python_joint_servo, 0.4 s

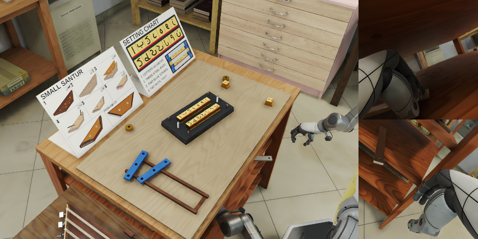R joints 32 103 -95 128 -33 -30 124, 393 -430 506, 9 1 -100, 99 8 9, 41, tips 14 23 134, 26 79 135, 7 80 135, -11 43 71. L joints 4 14 -26 99 -1 -15 30, 645 104 477, 58 -44 -68, -72 10 -68, 0, tips 22 -48 87, 19 -48 133, 7 -47 81, -11 -43 72. Torso joints 397. Base. Camera 222 919 1843, 41 -59 -70, -82 -57 0
right.servo_j([0.557, 1.794, -1.653, 2.236, -0.584, -0.530, 2.162])
right.gripper.move(0.041)
right.move_thumb(0.014, 0.023, 0.134)
right.move_index(0.026, 0.079, 0.135)
right.move_middle(0.007, 0.080, 0.135)
right.move_ring(-0.011, 0.043, 0.071)
left.servo_j([0.078, 0.237, -0.448, 1.731, -0.020, -0.265, 0.531])
left.gripper.move(0.000)
left.move_thumb(0.022, -0.048, 0.087)
left.move_index(0.019, -0.048, 0.133)
left.move_middle(0.007, -0.047, 0.081)
left.move_ring(-0.011, -0.043, 0.072)
torso.move(0.397)
base.move(0.000, 0.000, 0.000)

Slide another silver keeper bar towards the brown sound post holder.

right.servo_j([0.557, 1.794, -1.653, 2.237, -0.582, -0.530, 2.159])
right.move_middle(0.007, 0.079, 0.135)
left.servo_j([0.022, 0.265, -0.497, 1.802, -0.026, -0.273, 0.523])
left.move_index(0.021, -0.039, 0.129)
